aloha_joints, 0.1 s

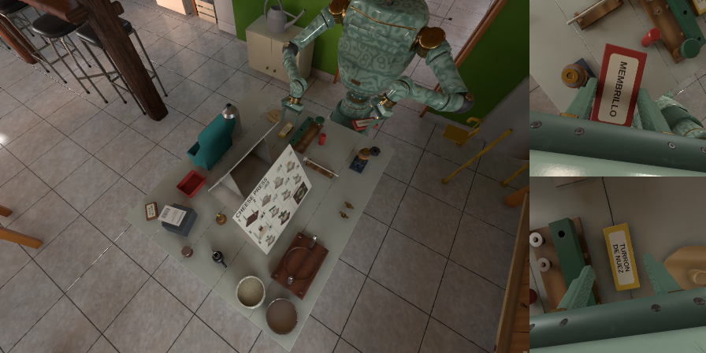R joints 57 32 -66 90 67 -89 75, 561 -168 79, 40 4 -92, 8 -100 -1, 69. L joints 59 58 -51 125 102 -100 50, 446 214 238, 31 -26 -91, -64 -77 0, 55. Torso joints 369. Base. Camera 1364 402 1156, -35 -35 -87, -65 76 -4
[1.034, 1.010, -0.894, 2.188, 1.772, -1.746, 0.872, 0.50, 0.987, 0.561, -1.158, 1.579, 1.163, -1.550, 1.313, 0.63, 0.369, 0.000, 0.000, 0.000]

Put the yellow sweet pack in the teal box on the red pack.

[1.035, 1.010, -0.894, 2.188, 1.773, -1.746, 0.873, 0.41, 0.978, 0.555, -1.161, 1.559, 1.146, -1.526, 1.297, 0.59, 0.369, 0.000, 0.000, 0.000]
